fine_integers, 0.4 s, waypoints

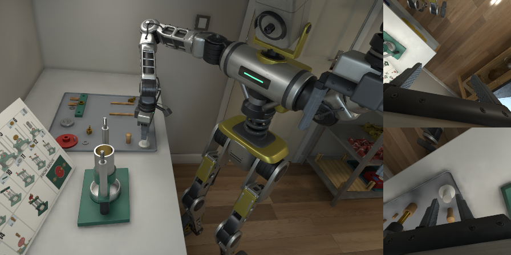R 290 -296 74, 0 0 -100, 73 68 0, 38. L 415 342 535, 0 0 -100, 0 100 0, 110. Base. Camera 813 385 739, -62 -53 -57, -72 67 17
28957,-29590,7441,-12579,-28760,-24,3829,41494,34224,53495,-23,31406,-3,11000,0,0,0

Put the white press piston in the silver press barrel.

29007,-29669,5722,-12593,-28749,-12,3829,41523,34217,53489,-23,31408,0,11000,22,-2,-1
